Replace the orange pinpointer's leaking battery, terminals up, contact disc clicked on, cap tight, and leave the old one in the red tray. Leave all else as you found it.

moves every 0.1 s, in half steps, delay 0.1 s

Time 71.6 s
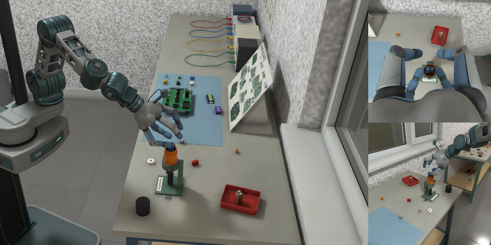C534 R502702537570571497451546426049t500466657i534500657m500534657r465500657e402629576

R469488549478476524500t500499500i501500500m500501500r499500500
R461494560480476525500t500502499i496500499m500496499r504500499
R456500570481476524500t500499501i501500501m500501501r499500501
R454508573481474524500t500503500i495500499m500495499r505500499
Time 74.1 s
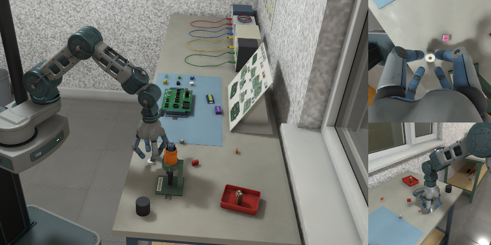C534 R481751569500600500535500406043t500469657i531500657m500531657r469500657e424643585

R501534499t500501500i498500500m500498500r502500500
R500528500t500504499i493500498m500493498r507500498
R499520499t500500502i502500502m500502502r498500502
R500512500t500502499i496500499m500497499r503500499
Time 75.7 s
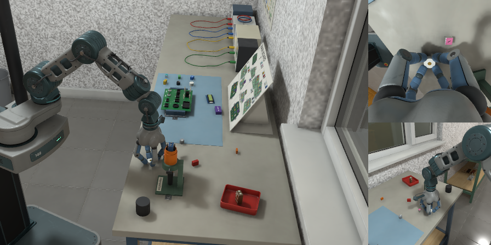C534 R481758568500600500535500406024t500479656i521500657m500522657r478500656e427647583

Ri484500492
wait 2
R500478500499496501500
R500450500499490501500
R500422500500478500500
R500406500500468500500
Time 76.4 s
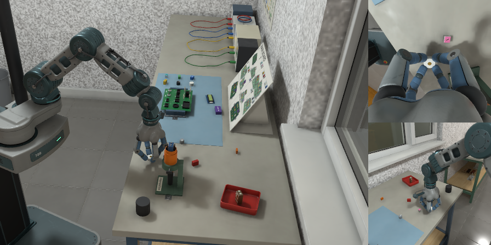C534 R481749568500600499543499410024t500479656i521500657m500522657r478500656e424642585

R501398499500462500500
R501396499501460501500
R501396496501460501500e472476505
R504396493501462501500
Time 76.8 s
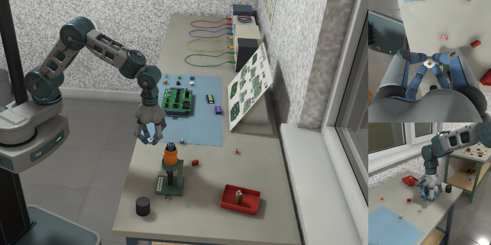C534 R481730568501600500564499423024t500479656i521500657m500522657r478500656e418636586

R510400482499462501500
R520408466499462501500
R532426444501462501500
R544444427501460501500
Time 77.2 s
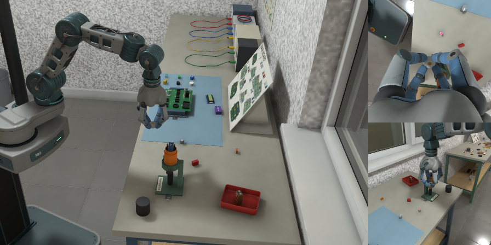C534 R484709563501600499583499444024t500479656i521500657m500522657r478500656e415632585

R550468413501460501500
R552486410500462500500
R550496413500462500500
R544502424500462500500
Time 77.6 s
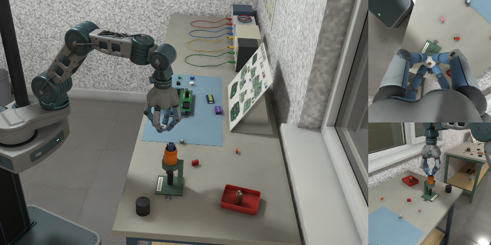C534 R496703544500600500596500473024t500479656i521500657m500522657r478500656e429636570

R533510443499464499500
R522516462499470499500
R512516483499482499500
R504514493
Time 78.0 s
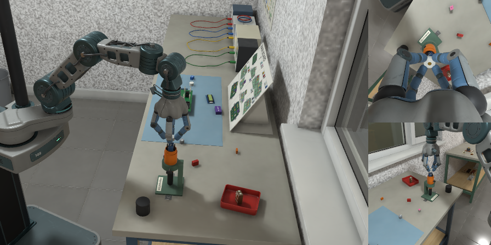C534 R501705535500600500600500493024t500479656i521500657m500522657r478500656e434640564

hold
R500502500
hold
hold
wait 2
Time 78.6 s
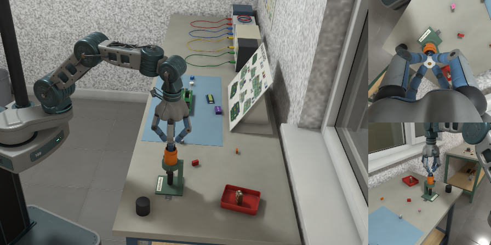C534 R501706535500600499600500494024t500479656i521500657m500522657r478500656e435640563

hold
R499506501e503506503
R499514501e501508504
R499516501
R500514500
R500514500
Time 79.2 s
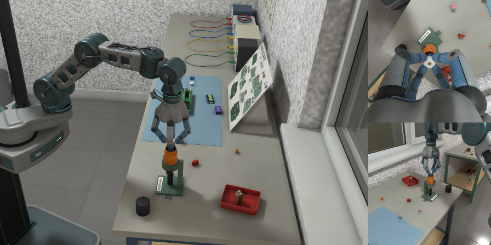C534 R501709535500600499600500494024t500479656i521500657m500522657r478500656e435641564

R500516500
R500520500
R500522500t500509497m500484492
hold
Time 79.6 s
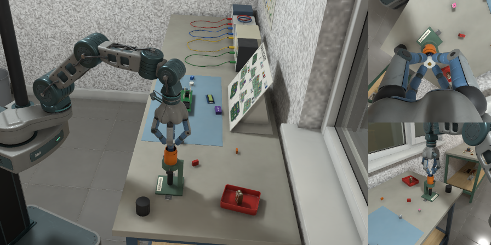C534 R501710535501600499600499494024t500479656i521500656m500521656r478500656e435641564

R500514500
R500504500
R500496500
R500496500t500510495
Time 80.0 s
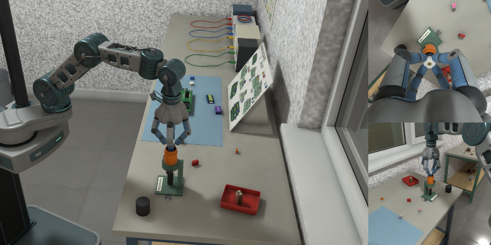C534 R501710535500600499600499494024t500479657i521500656m500522656r478500656e435641564

R499496501
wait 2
R500498500t500505498i492500497m500492497r508500497
R500500500t500500501i501500500m500500499r501500500
Rt500498500i502500500m500502500r498500500
Rt500496500i504500500m500504500r496500500
Rt500493500i507500500m500506500r493500500
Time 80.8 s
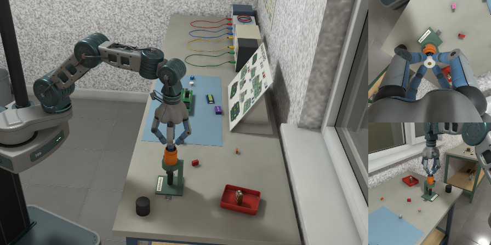C534 R501709535500600499600500494027t500477657i523500657m500524657r477500657e435641564

Rt500493500m500506500r493500500
Rr496500500
R499498499t500498500i502500500
R499480499500498500500m500501501
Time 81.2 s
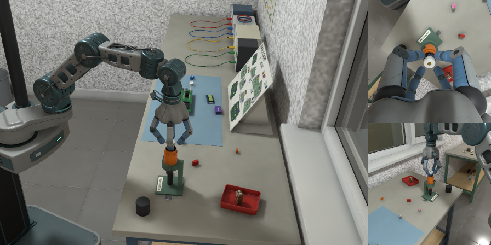C534 R501709535500600499600500494041t500469657i530500657m500530657r470500657e435641564

R496462496500494500500t500497501i503500501m500503501r497500501
R488460481501482501500
R478472466501470501500t500496500i505500500m500505500r495500500
R467486449501462499500i504500500
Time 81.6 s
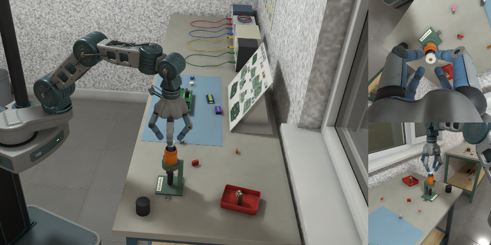C534 R500703534500600500600500501046t500467658i532500658m500532657r468500657e434640563

R457496438500460500500t500496500i505500500m500505500r495500500
R449500427500460500500m500503500r497500500e479496476
R446508421500462500500t500496500i504500500m500504500r496500500
R448522423500462500500
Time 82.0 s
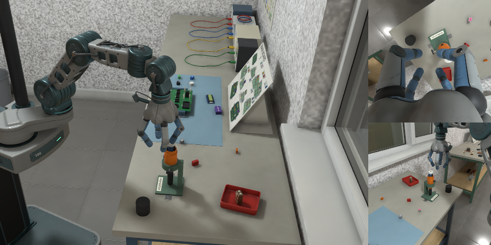C534 R492702521501600500596499529055t500463658i537500658m500537658r463500657e429637558

R453538428499462501500t500496500i504500500m500504500r496500500
R463558441499462501500
R470576457500460500500i503500500m500503500r497500500
R481588474500460500500t500499500
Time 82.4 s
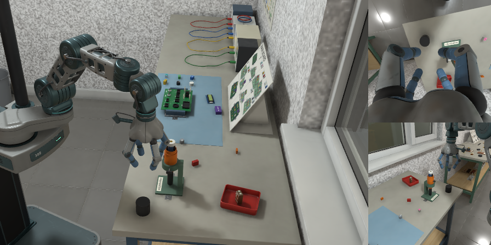C534 R482709506500600500583499555063t500459658i541500658m500541658r459500657e426637552

R490594487499462501500t500499500
R497594497497462500500
R500588500499462499500
R500572500499462499500e513530493
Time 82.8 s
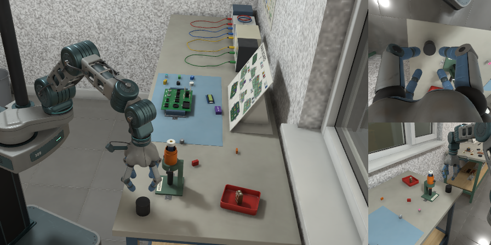C534 R479729502500600501564499577066t500458658i542500658m500543658r457500657e428641548

R500556500499466499500e509522494
R500534503499480499500e506514497
R500518500e503510500
R501508501e503504500
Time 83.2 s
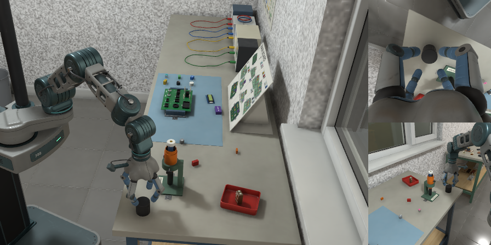C534 R479742502500600501545499590066t500457658i543500658m500543658r457500657e430646546

hold
hold
hold
hold
R500518500t500503499i496500499m500496499r504500499
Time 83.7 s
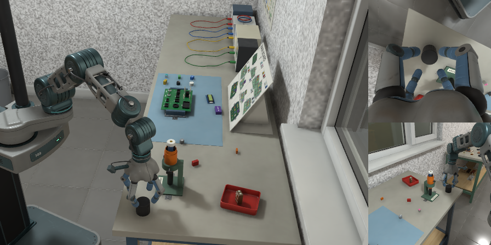C534 R479743502501600500545499590066t500457658i543500658m500543658r457500657e431647546

R500536500t500508498i488500497m500489497r511500497
R500544500t500503499i494500499m500495499r505500499
R499538499t500510498i485500496m500485496r515500496
R499528499t500500501i499500501m500499501r501500501
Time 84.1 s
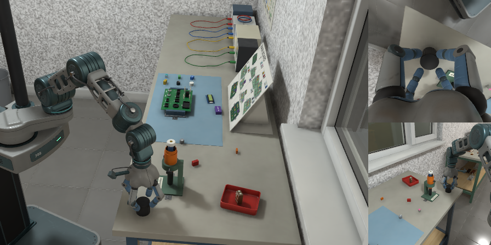C534 R479751502500600501545499589051t500464656i533500656m500534656r466500655e432650544

R500516500t500506499i492500498m500491498r508500498
Rt500495502i507500502m500507503r493500503
Ri508500502m500508502r492500502
R500502500t500501500i499500500m500499500r501500500
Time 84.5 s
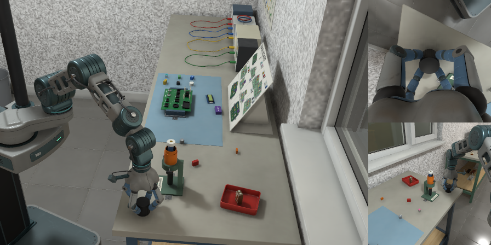C534 R479753502501600500545499589050t500464657i534500656m500534657r466500657e433650544

Rt500514495i479500493m500480493r520500493
Rt500523491i465500485m500466485r534500485
Rt500499501i501500501m500501501r499500501
Rt500507498i488500496m500488496r512500496
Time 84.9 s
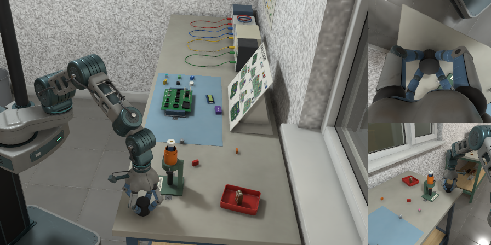C534 R479753502501600500545499589043t500468656i531500656m500531656r469500656e433651544

Rt500516494i474500488m500474488r526500488
Rt500522490i466500482m500467482r534500482
hold
hold
R500476500500492500500
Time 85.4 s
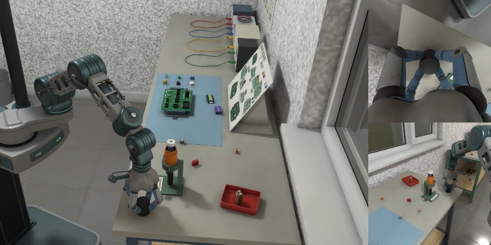C534 R479753502501600500545499589042t500469656i530500656m500530656r469500656e433651544

R500450500500484500500
R500424500500476500500
R500408500501468501500
R500398500501462501500
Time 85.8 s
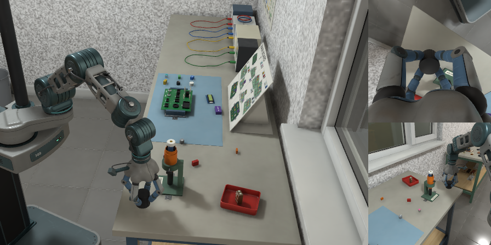C534 R479738502501600500529499596042t500469656i530500656m500530656r469500656e430644546

R500394500500462500500
R501394501500462500500e483476517
R504396504501464501500
R511400517501464501500
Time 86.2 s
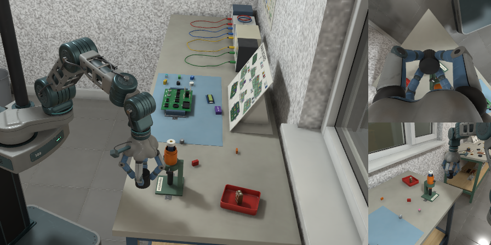C534 R479718502501600500504500600042t500469656i530500656m500530656r469500656e426639549

R522406531500462500500
R536424552500462500500
R547444569500462503500
R555470577501464501500
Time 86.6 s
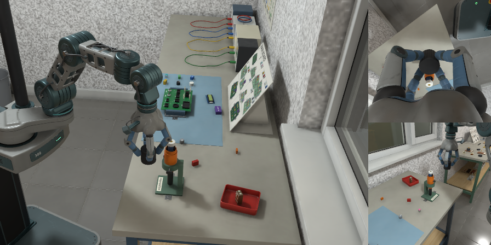C534 R485700511500600500477500597042t500469656i530500656m500530656r469500656e426635553

R559486584500464500500
R555496580500462500500
R550500574500462500500
R537508553500464500500
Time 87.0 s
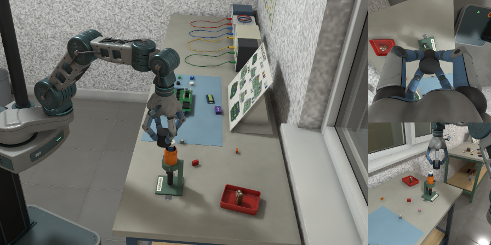C534 R497697528500600500451500587042t500469656i530500656m500530656r469500656e431636559

R523514533500468500500e515512513
R512514516501480499500e506512506
R504510507e500508500
R499506501e497502500
